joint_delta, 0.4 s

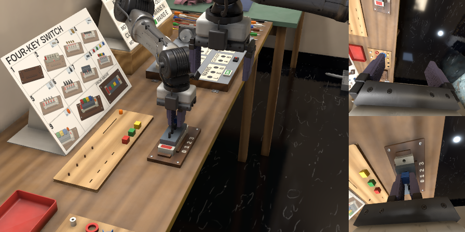R joints -2 34 -41 112 24 -88 46, 288 -201 872, 0 0 -100, 0 100 0, 15. L joints 70 11 -80 94 71 -97 80, 477 -39 1141, 0 0 -100, 0 100 0, 94. Torso joints 552. Base. Camera 1263 150 1528, -80 -29 -53, -35 94 0

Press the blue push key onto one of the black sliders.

R499498498489496510498485 L500500500501500499500500 B500500500
